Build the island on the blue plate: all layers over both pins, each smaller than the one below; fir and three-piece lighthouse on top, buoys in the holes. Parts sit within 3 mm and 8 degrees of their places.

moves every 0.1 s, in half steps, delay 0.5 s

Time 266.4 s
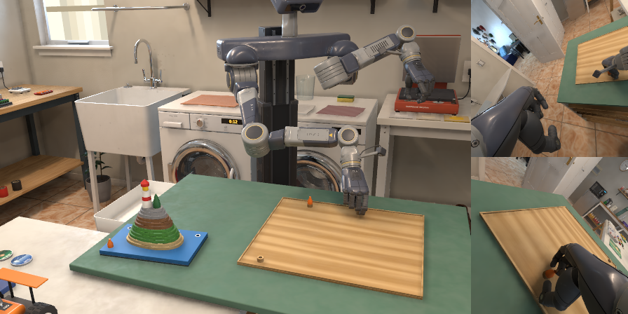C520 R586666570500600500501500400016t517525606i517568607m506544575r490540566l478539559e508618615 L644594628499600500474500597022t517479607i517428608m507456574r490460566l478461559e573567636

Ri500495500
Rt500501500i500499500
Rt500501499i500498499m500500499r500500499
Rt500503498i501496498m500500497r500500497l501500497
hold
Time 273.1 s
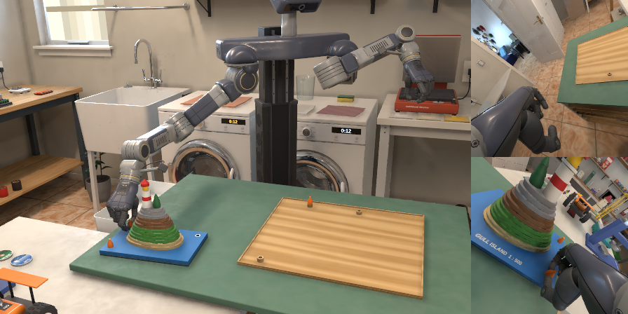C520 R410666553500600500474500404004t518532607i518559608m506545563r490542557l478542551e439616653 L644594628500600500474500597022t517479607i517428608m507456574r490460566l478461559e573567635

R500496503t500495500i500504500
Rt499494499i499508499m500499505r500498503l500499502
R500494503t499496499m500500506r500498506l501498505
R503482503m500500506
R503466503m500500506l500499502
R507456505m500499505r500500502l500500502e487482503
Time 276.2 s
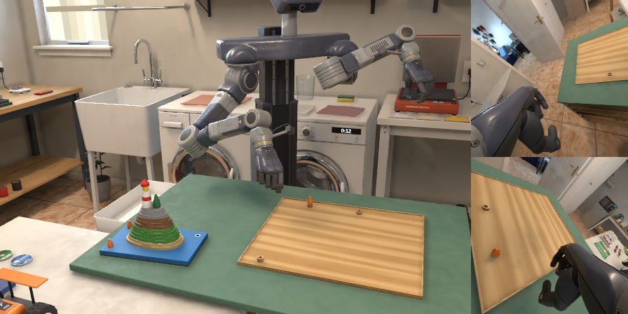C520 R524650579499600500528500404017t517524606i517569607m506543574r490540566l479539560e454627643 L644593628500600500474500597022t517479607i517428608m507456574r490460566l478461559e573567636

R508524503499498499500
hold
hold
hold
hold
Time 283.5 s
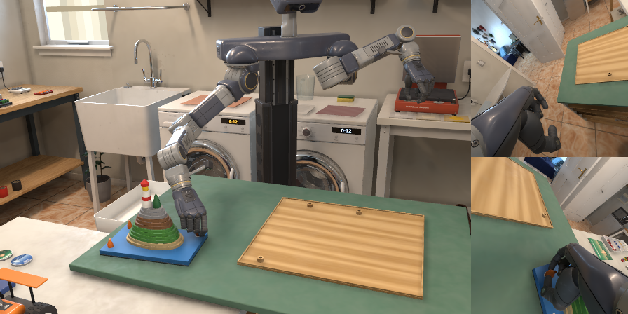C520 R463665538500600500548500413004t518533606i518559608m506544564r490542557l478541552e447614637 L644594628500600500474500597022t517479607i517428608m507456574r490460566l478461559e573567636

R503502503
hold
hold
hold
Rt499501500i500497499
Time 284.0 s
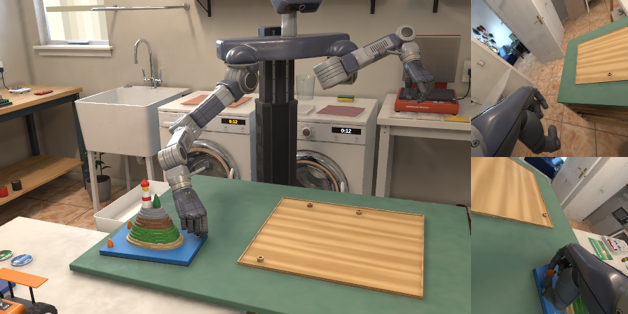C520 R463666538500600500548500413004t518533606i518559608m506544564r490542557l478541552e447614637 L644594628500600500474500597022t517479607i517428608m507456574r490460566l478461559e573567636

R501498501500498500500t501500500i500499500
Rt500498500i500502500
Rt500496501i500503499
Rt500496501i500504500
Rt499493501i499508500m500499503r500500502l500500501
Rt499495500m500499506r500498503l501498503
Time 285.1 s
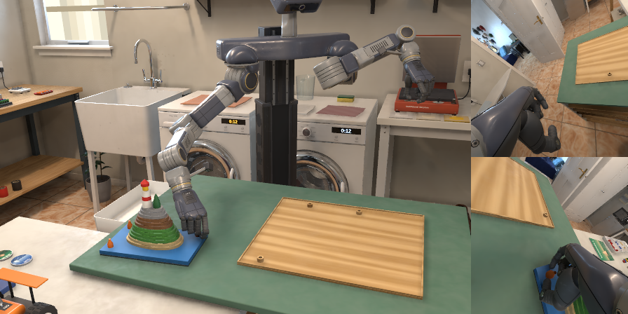C520 R463666538500600500549500413014t518526607i518566608m506544566r490542558l478541552e447614636 L644594628500600500474500597022t517479607i517428608m507456574r490460566l478461559e573567636

R477434526500512500500r500500502e469476522
R456422544500520500500e461480543
R441418557500526500500l500501501e459482553
R434420564500530500500e460480557
R431420564500532500500
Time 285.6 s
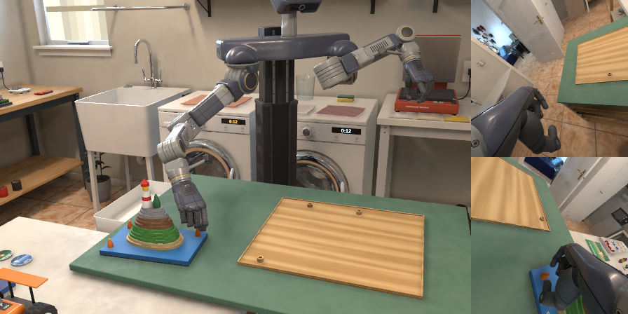C520 R462658538500600500548500412016t517525606i517569608m506543574r490540564l479538557e446612637 L644594628500600500474500597022t517479607i517428608m507456574r490460566l478461559e573567636

R433420563500532500500
R434422564501532499500
R434422564501530499500e475466547
R438428560503528500500e478464541
R446442551501524501500e484470533
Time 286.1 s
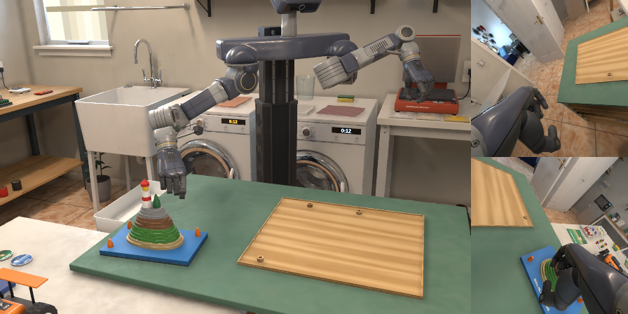C520 R448637551500600499527499404016t517525606i517569608m506543574r490540566l479539559e435607649 L643593628500600500474500597022t517479607i517428608m507456574r490460566l478461559e573567636

R461474537500518500500
R474502525500512500500
R489510515
hold
hold
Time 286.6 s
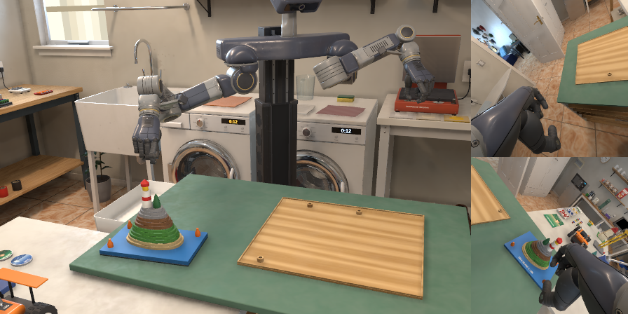C520 R430617568500600500499500400016t517525606i517569608m506543574r490540566l479539559e428599664 L644594628500600500474500597022t517479607i517428608m507456574r490460566l478461559e573567635

R501498501
hold
hold
R501498501500502500500
hold
R501498504500500500500
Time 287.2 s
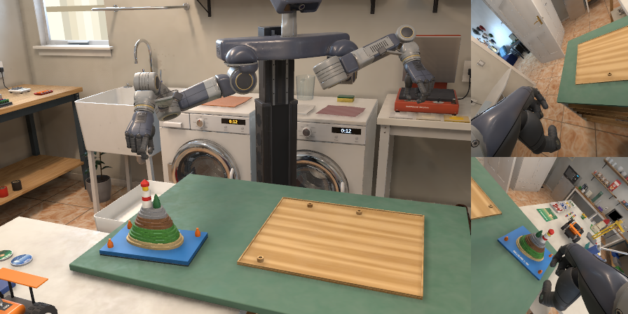C520 R425617572500600500492500400016t517525606i517569608m506543574r490540566l479539559e427599669 L644594628500600500474500597022t517479607i517428608m507456574r490460566l478461559e573567635

hold
hold
hold
hold
hold
hold
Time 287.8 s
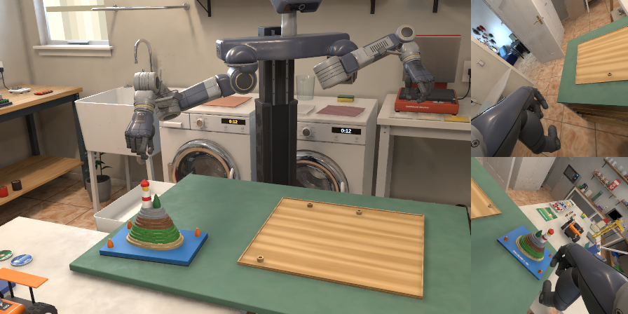C520 R425617572500600500491500400016t517525606i517569608m506543574r490540566l479539559e427599668 L644594628500600500474500597022t517479607i517428608m507456574r490460566l478461559e573567635

hold
hold
hold
hold
hold
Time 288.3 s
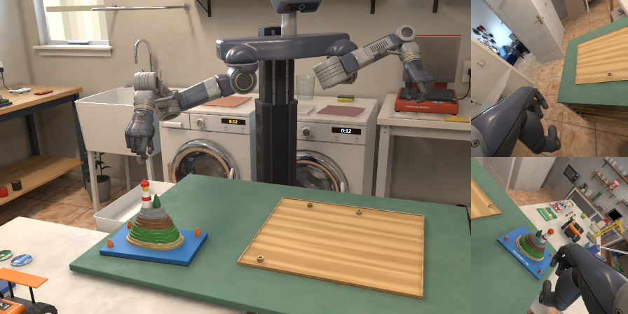C520 R425617572500600500491500400016t517525606i517569608m506543574r490540566l479539559e427599669 L644594628500600500474500597022t517479607i517428608m507456574r490460566l478461559e573567635

done
